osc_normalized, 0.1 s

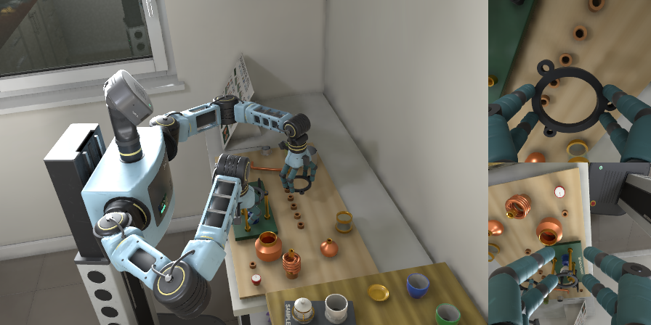R 350 -65 260, -3 34 -94, -100 -9 0, 31, tips 19 -24 131, 19 23 131, -19 23 131, -19 -22 131. L 502 278 111, 2 0 -100, 74 67 1, 74, tips 19 44 131, 19 -46 131, -19 -46 131, -19 44 131. Base. Camera 521 -1026 1110, -13 81 -57, 99 10 -8

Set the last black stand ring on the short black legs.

[0.000, 0.000, 0.000, 0.000, 0.000, 0.000, 0.44, 0.000, 0.000, 0.000, 0.000, 0.000, 0.000, 0.000, 0.000, 0.000, 0.000, 0.000, 0.000, -0.148, 0.028, 0.017, 0.004, -0.001, -0.098, -0.07, 0.000, 0.000, 0.000, 0.000, 0.000, 0.000, 0.000, 0.000, 0.000, 0.000, 0.000, 0.000, 0.000, 0.000, 0.000]
